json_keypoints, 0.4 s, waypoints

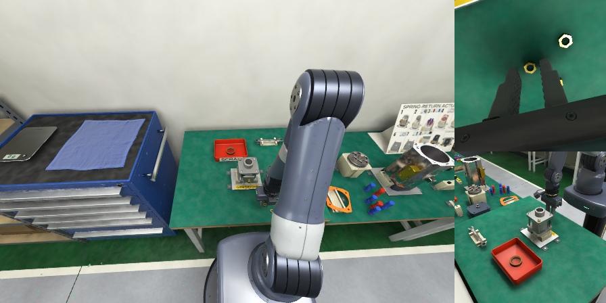R 317 -41 27, 0 0 -100, 0 -100 0, 25. Base. Head -3 50. Camera 17 149 753, 64 -3 -77, -5 -100 0
{"arm": {"points": [316.5, -41.1, 146.7, 316.6, -18.7, 26.7, 316.7, -63.2, 26.6]}, "base": [0.0, 0.0, 0.000], "head": [-0.052, 0.872]}

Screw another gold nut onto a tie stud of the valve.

{"arm": {"points": [316.4, -40.8, 132.8, 316.5, -18.4, 12.8, 316.7, -62.9, 12.7]}, "base": [-0.2, 0.1, 0.000], "head": [-0.050, 0.870]}
